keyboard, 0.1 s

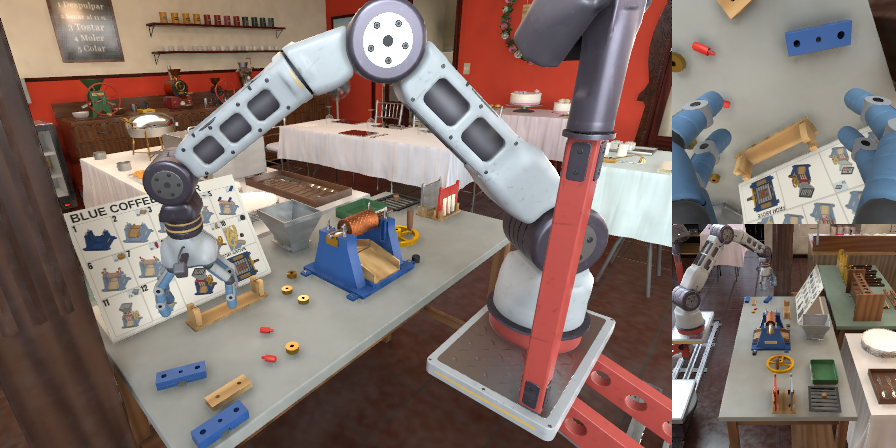R -272 407 635, -3 99 11, -98 -1 -19, 100, tips 19 -58 147, 18 58 147, -18 58 147, -18 -58 147. Base. Camera 550, -1 38 92, 100 3 0

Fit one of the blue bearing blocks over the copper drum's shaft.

> a10 f16 s11 q2
